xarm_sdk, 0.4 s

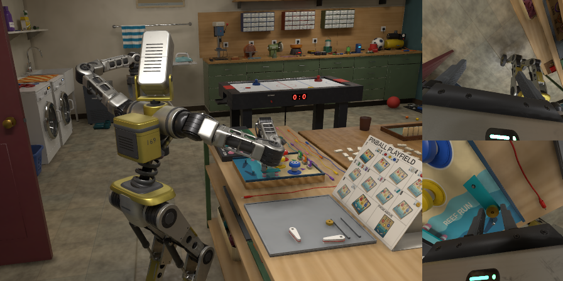R 408 -300 90, 0 0 -100, -90 -43 0, 34. L 294 448 359, 0 0 -100, 0 -100 0, 110. Base. Camera -912 -1145 748, 71 63 -32, 65 -76 -3
right.set_servo_cartesian([408.2, -300.2, 89.9, 180.0, 0.0, -64.2])
right.set_gripper_position(264)
left.set_servo_cartesian([293.6, 447.9, 359.1, -180.0, 0.0, 0.0])
left.set_gripper_position(850)
base.move(0.0, 0.0, 0.0)

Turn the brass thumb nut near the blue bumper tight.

right.set_servo_cartesian([408.8, -300.1, 90.4, 179.9, 0.0, -13.0])
